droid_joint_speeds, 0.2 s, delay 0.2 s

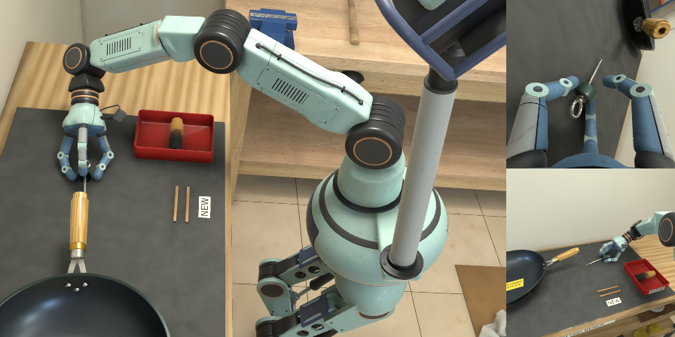R joints 13 55 59 54 90 -69, 579 66 38, -14 85 -51, 82 39 42, 43, tips 0 -29 146, 26 15 147, -26 15 147. Torso joints 248. Base. Camera 312 1032 1102, -7 -70 -72, -99 -4 13

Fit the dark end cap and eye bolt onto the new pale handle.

[0.00, 0.00, 0.00, 0.00, 0.00, 0.00, 0.80, 0.000, 0.000, 0.000, -0.015, -0.009, 0.000, 0.008, -0.004, 0.000, 0.000, 0.000, 0.000, 0.00]
